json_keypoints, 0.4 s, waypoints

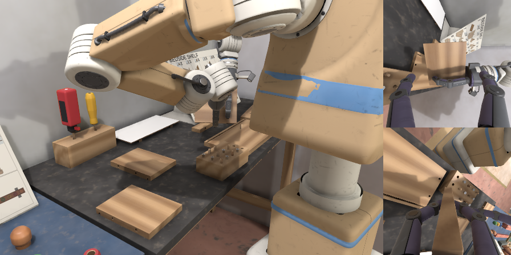R 385 -77 129, -30 30 -91, -64 64 42, 9, tips 0 -12 145, 0 13 146. L 373 -9 193, 64 -64 -42, 30 -30 91, 126, tips 0 74 146, 0 -74 146. Base. Camera -225 607 430, 70 -61 -36, -66 -75 0
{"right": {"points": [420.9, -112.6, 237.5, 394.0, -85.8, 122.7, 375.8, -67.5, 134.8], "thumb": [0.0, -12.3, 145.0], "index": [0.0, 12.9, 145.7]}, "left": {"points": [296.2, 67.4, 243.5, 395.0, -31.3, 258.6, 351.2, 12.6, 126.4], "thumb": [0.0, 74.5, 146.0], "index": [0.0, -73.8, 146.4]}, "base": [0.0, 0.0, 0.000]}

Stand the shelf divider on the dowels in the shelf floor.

{"right": {"points": [420.8, -112.7, 238.2, 391.4, -83.1, 125.2, 378.6, -70.3, 133.7], "thumb": [0.0, 23.8, 119.3], "index": [0.0, -37.1, 103.8]}, "left": {"points": [294.1, 67.2, 243.5, 393.0, -31.4, 258.8, 349.2, 12.5, 126.5], "thumb": [0.0, 74.8, 145.8], "index": [0.0, -73.9, 146.3]}, "base": [0.0, 0.1, 0.000]}
